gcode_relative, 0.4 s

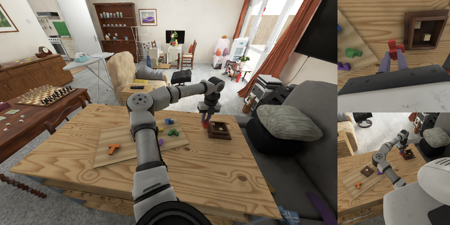R 768 -158 118, -1 1 -100, 16 -99 -1, 19. Base. Camera 255 9 575, 77 8 -63, 10 -99 0

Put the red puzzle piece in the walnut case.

G91 G1 X14.0 Y-56.0 Z-8.8 A-0.1 B0.1 C-8.8 S12.6
